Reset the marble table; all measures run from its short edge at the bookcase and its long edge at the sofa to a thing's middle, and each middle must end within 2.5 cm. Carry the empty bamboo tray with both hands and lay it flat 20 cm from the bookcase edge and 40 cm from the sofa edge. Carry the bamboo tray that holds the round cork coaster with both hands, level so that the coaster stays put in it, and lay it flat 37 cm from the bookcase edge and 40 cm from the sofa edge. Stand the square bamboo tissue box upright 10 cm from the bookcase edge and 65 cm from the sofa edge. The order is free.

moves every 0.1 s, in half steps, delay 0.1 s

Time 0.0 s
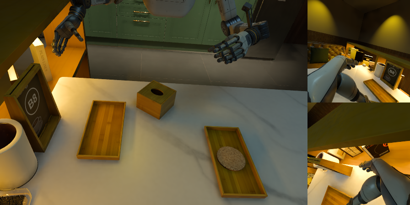C541 R427607450537542417412544483096t515488623i521606624m504606625r487607622l472604602e463582554 L563585417413548490511538592096t515512623i521394624m504394625r487393622l472396602e607593507

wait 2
Li501500500r500511501l500502501
Li502500500m501500500r500542494l502524507
Lm502500500r502563467l506554496
Lr503549448l507560468
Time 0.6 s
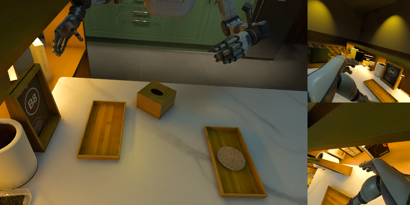C541 R427607450537542417412544483096t515488623i521606624m504606625r487607622l472604602e463582554 L563585417413548490511538592096t515512623i523395624m505394625r487425619l473413608e607593507

Li501500500l505536455
Ll501509466
Ll500499485
Lr500499495
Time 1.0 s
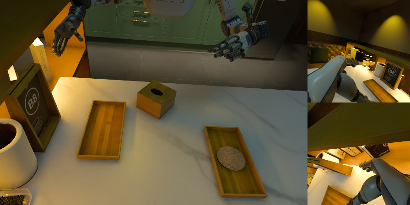C541 R427607450537542417412544483096t515488623i521606624m504606625r487607622l472604602e463582554 L564585417413548490511538592096t515512623i524395624m506394625r490461571l479462565e607593507

Ll500500497
Ri501500500r500489501l500498501 Lr500500498
Ri502500500m501500500r500458494l502476507 Lr500500499
Rm502500500r502437467l506446496
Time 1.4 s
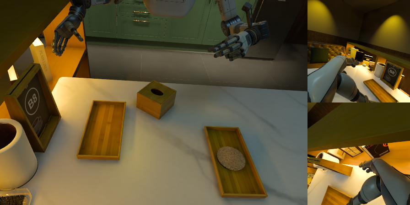C541 R427607450537542417412544483096t515488623i522605624m504606625r487598623l472602604e463582554 L564585417413548490511538592096t515512623i524395624m506394625r490460567l478461559e607593507

Rm502500500r503451448l507440468
Ri501500500l505464455
Rl501491466
Rl500501485
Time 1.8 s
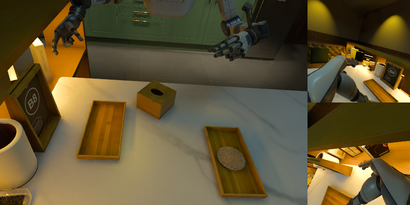C541 R427607450537542417412544483096t515488623i523605624m506606625r490539572l479537569e463582554 L564585417413548490511538592096t515512623i524395624m506394625r490460566l478461559e607593507

Rr500501495
Rl500500497 Le516492504
Le540476507
Le551466509
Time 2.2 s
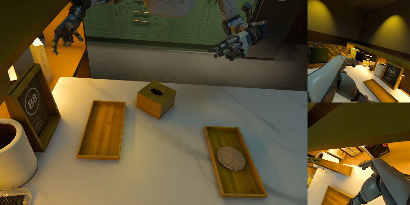C541 R427607450537542417412544483096t515488623i524605624m506606625r490540566l478539560e463582554 L564585417413548490511539592096t515512623i524395624m506394625r490460566l478461559e609593507

Le552462507
Le551460503
Le546458500
L500500500e541458498
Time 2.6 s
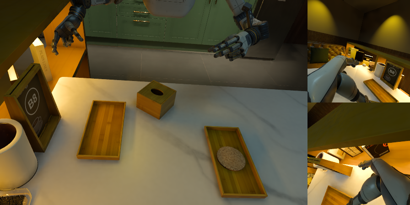C541 R427607450537542417412544483096t515488623i524605624m506606625r490540566l478539559e463582554 L564585417413549490511539591096t515512623i524395624m506394625r490460566l478461559e620585508

Le536458495
Rt500505501i500493501m500494500 L497500499t500495501i500507501m500506500e530462495
R499498496499496504500t500512501i500485501m500488500 L492500500501498497500t500488501i500515501m500512500e518476497
R498496492499492509500t500513501i500486500m500488500 L484500503501498496500t500488501i500514500m500512500e508490498
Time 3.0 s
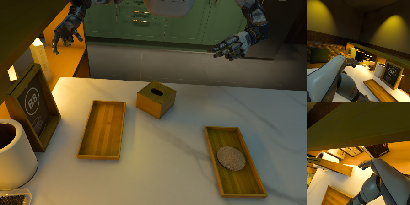C541 R427607450537542417412544482095t515491624i524600625m506602625r490540566l478539559e463582554 L563585417413549490511539591095t515509624i524400625m506398625r490460566l478461559e628575508

R496492489496486514500t500513500i500489500m500488500 L468496506498496492500t500487500i500511500m500512500e511486495
R495490485494480521500t500512500i500488500m500488500 L458494507496494489500t500488500i500512500m500512500e519472488
R495490483494478523500t500513500i500488500m500488500 L456494507498494486500t500488500i500512500m500512500e523460480
R497490484494478521500t500512500i500488500m500488500 L459496509498496488500t500488500i500512500m500512500e516468478
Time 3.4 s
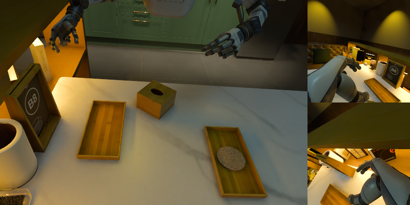C541 R427605447542544421410532470061t515508624i524582625m506586625r490540566l478539559e458580555 L556584418417554486511540591061t515492624i524418625m506414625r490460566l478461559e631571506

R499490484494478521500t500511500i500495500m500488500 L457494511496496489500t500489500i500506500m500512500e503492482
R499490484494478523500t500508500i500495500m500495500 L453492510496496489500t500490500i500505500m500505500
R501490483494478523500t500502500m500496500e472486492 L452492508496496489500t500498500i500504500m501505500
R503488482495478525500t500499500i500499500m500499500e484498488 L452494507496494487500t500497500
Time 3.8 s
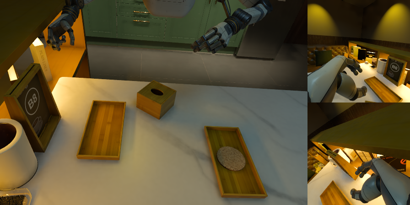C541 R427603444547549426413515454038t515521624i524573625m506574625r490540566l478539559e449574554 L546582420423561483512541590037t515479624i524427625m506426625r490460566l478461559e631570502

R505486482493476525500t500507499i500496500m500494499r500500499l501501499e487504485 L450494507495492485500t500496499i500502499m500503499
R506486479493474525500t500501500i500499500m500499500r500501500l501500500e479496486 L448494508493494483500t501486497i499507499m499507498r500499498l501499498
R508488479494474527500t500509498i500495499m500496499r500500499l500500499e480500483 L448494508493494485500t500496500i500502500m500502500r500499500l501500500
R512488479494474527500t500498500i500501500m500501500r500500501l500500501e488508483 L448494508495494485500t500492498i500504499m500505499r500500498l500499499
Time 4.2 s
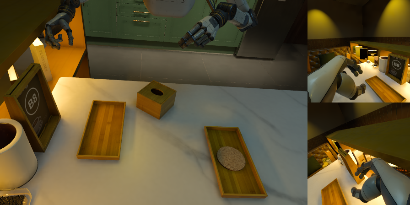C541 R428601440551555433422497438032t515524624i524570625m506570625r490540566l479539559e445574551 L535581422431568476512543589023t516471623i523433625m506432624r490459565l479461558e620583499

R513488481493474525500e490508482 L450492507495494485500t499507501i501496500m500497501r500500501l500500501
R515486481492474528500e486502481 L448492508495494485500i500496501l500500501
R519486480492474528500 L446494508495494485500i500496501
R521488481494474527500 L446494508495494485500
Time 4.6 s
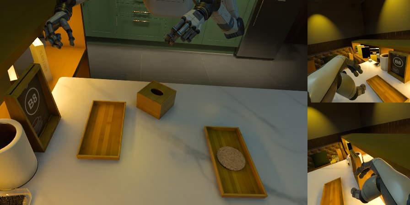C541 R431598436551561440438478425034t515522624i524571625m506571625r490540566l479539560e442575547 L524580423440575471512544589030t515475624i524430625m506430625r490459566l479461559e606591493

R521488481494474527500 L446492508495494485500
R522488483493474525500 L446494508495494485500
R525486480493474525500 L446494508495494485500e440500462
R528486481494474527500 L446494508495494485500e452488452
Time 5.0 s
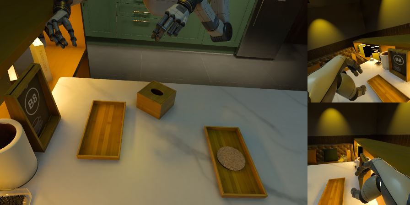C541 R436596432550569447460464416034t515522624i524571625m506571625r490540567l479539560e439575542 L512578425451580465513546588032t515477624i524430625m506430625r490459566l479461559e590595487

R530486480494474527500 L448494508495494485500e452484452
R532488482494474527500 L446494508495494485500e442486461
R534488481493474525500 L446494508495494485500
R536486481491474526500 L446492508495494485500
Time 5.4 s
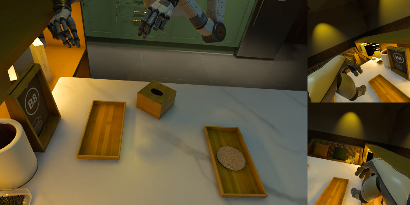C541 R441594428546575453482456412034t515522624i524571625m506571625r490540567l479539560e435575537 L503577426461583461514548587032t515477624i524430625m506430625r490459566l479461559e578592477

R536486482493474525500 L447494506496496487500e443476472
R540486481494474527500 L445494506496496487500e448464462
R542488481494474527500 L446494508495494485500e446458462
R543488483493476525500 L448494508495494485500e446456467
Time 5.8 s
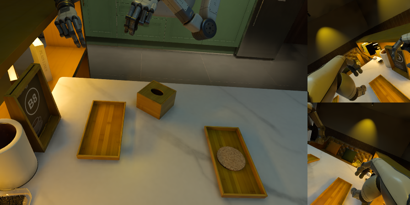C541 R451591424538582458513450415034t515522624i524571625m506571625r490540567l479539560e430573531 L489575428473586456516549586032t515477624i524430625m506430625r490459566l479461559e565587471

R538490486494478521500 L456494505496494489500e454460472
R528492489495484516500 L468494506498496492500e467468481
R519494492497490509500 L478496505498498494500e477478488
R510496497499496504500
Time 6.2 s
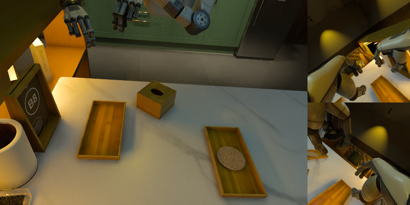C541 R457589421532586459532450420034t515522624i524571625m506571625r490540567l479539560e426570524 L481574429482586453517550585032t515477624i524430625m506430625r490459566l479461559e555579465

hold
R500500500 L500500500
hold
R500502500
R500506500 L500506500
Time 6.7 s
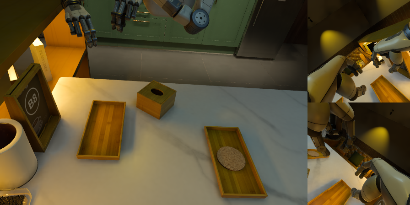C541 R458589420531586460534450420034t515522624i524571625m506571625r490540567l479539560e425569523 L480574430483586452517550585032t515477624i524430625m506430625r490459566l479461559e554577464

R500516500e502518499 L500516500e500514500
R500526500e500530500 L500526500e499526498
R500536500e500538500 L500534500e497536499
R500542500e500540500 L500542500e500542500
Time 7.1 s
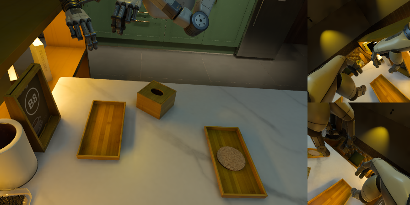C541 R458592420531586460534450420034t515522624i524571625m506571625r490540567l479539560e426573523 L480577430483586452517550585032t515477624i524430625m506430625r490459566l479461559e554581464

R500552500e503546501 L500552500e503546503
R498550501e503544501 L500550500e503544503
R500544500e502542499 L500544500e501542502
R500540500e500540500 L500540500e500540500
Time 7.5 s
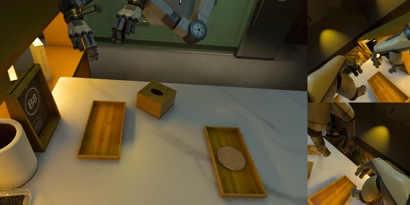C541 R458603421531586460534450420034t515522624i524571625m506571625r490540567l479539560e426582524 L480588430483586452517550585032t515477624i524430625m506430625r490459566l479461559e554590464

R500536500e500540500 L500538500e497538499
R500538500e500540500 L500538500e499538498
R500542500e500540500 L500540500e500540500
R500540500e500538500 L500538500e500540500
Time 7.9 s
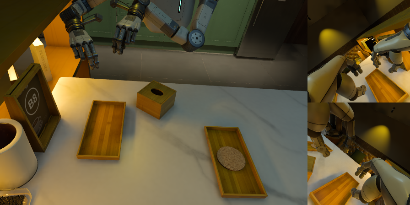C541 R458611421531586460534450420034t515522624i524571625m506571625r490540567l479539560e426591524 L480596430483586452517550585032t515477624i524430625m506430625r490459566l479461559e554599464

R500536500e498538501 L500538500e498538501
R500538500e500540500 L500540500e500540500
R500538500e500538500 L500538500e500538500
R500540500e500538500 L500538500e500538500
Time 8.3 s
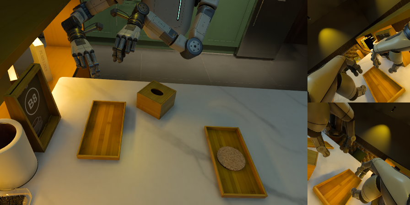C541 R458619421531586460534450420034t515522624i524571625m506571625r490540567l479539560e426600524 L480604430483586452517550585032t515477624i524430625m506430625r490459566l479461559e554608464

R500538500e500538500 L500536500e498538501
R500538500e500540500 L500538500e498540501
R500540500e500540500 L500540500e500540500
R500538500e500538500 L500540500e499538498
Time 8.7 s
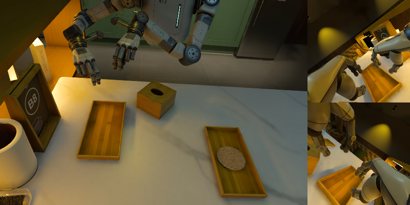C541 R458628421531586460534450420034t515522624i524571625m506571625r490540567l479539560e426608524 L480613430483586452517550585032t515477624i524430625m506430625r490459566l479461559e554616465

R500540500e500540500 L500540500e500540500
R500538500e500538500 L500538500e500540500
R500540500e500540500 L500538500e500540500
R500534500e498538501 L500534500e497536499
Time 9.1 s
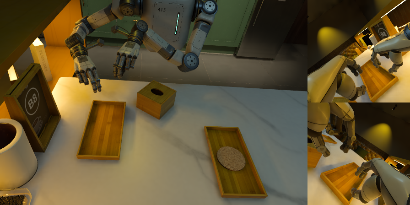C541 R458638421531586460534450420034t515522624i524571625m506571625r490540567l479539560e426617524 L480623430483586452517550585032t515477624i524430625m506430625r490459566l479461559e554625465

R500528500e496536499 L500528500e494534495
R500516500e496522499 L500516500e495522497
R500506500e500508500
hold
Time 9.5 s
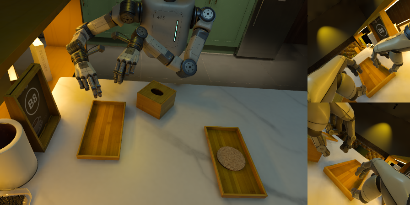C541 R458643420531586459534450420034t515522624i524571625m506571625r490540567l479539560e425624523 L480628430483586452517550585032t515477624i524430625m506430625r490459566l479461559e554632464

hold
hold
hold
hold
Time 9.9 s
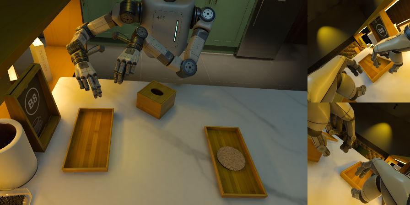C541 R458644420531586460534450420034t515522624i524571625m506571625r490540567l479539560e426624523 L480628430483586452517550585032t515477624i524430625m506430625r490459566l479461559e554632464

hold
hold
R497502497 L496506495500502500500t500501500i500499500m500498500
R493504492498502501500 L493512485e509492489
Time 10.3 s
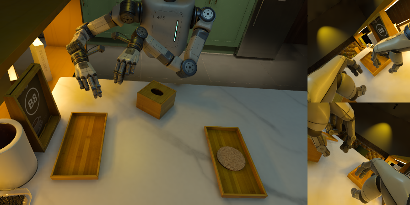C541 R458644420531586460534450420034t515522624i524571625m506571625r490540567l479539560e426624523 L480629430483586452517550585032t515477624i524430625m506430625r490459566l479461559e554632464

R490508486498504501500 L490520476503504501500i500499500e515484481
R486510481499506503500 L484528469503506503500e519484480
R483510478499508503500 L482532464501508504500e519482480
R482510476499510503500 L482532462501508502500e518480478
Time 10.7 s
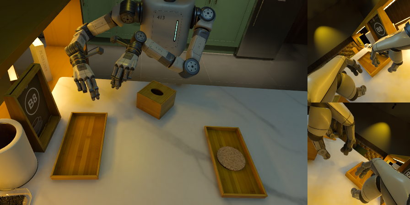C541 R456645418529586458532450420034t515522624i524571625m506571625r490540567l479539560e425625522 L478633425480587454519550585034t514478624i524429625m506428625r490459566l479461559e556630461

R482510476499508503500 L482532462501508504500e514478479
R480512477499508503500 L481534460501508504500e511478482
R483510478499508503500 L481532460501508504500e508478485
R483512478499508503500 L482532462501508504500e504476486
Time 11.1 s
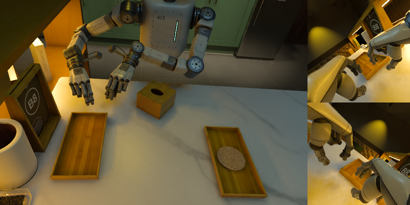C541 R452647412525586455528450418034t515522624i524571625m506571625r490540567l479539560e425624518 L473640416476586456524550583034t514478624i524428625m506428625r490459566l479461559e559625456

R483514480499508503500 L483532465501508502500e503480489
R486514483499508503500 L486532469501506502500e498490494
R492518488 L490528480501504502500e496502501
R496520493500502500500 L495526491e499506504
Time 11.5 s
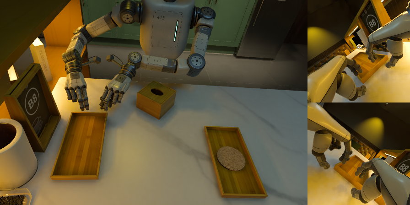C541 R448650408521586454524450417034t515522624i524571625m506571625r490540567l479539560e425625516 L469647409472586458528549582034t514478624i524428625m506428625r490459566l479461559e559621454

R497518497 L497520497
R500512500 L499514498
R500512500t499498501 L499512498500500500500t500503501
hold
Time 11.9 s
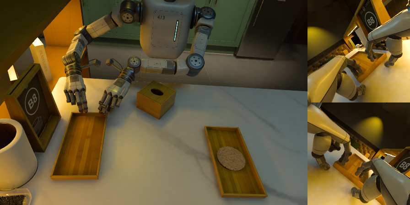C541 R448653407520586453523449417032t516524624i524571625m506571625r490540567l479539560e425626515 L468650408471586458529550582032t515475623i524428625m506428625r490459566l479461559e559622455

Rt499496501 Lt501506502
Rt499495501
R499510498t499494501 Lt501507502
R496506493t498493501 L496506493500500500500t501508502
R490500488t498493501 L490502488t501509501
R484496482500502500500t497493501 L483498484t501508501
